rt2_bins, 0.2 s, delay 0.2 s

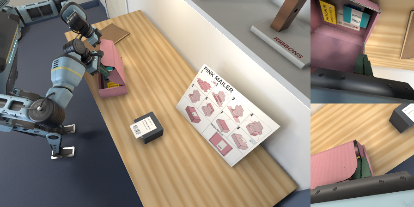R 591 -103 946, 51 -3 -86, -9 -100 -2, 2. L 592 102 948, 50 4 -86, -10 99 -2, 2. Base. Camera 712 -805 1694, 10 53 -84, 98 -19 0

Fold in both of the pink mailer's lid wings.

0 115 127 112 127 90 132 252 116 129 112 130 90 124 255 128 128 128
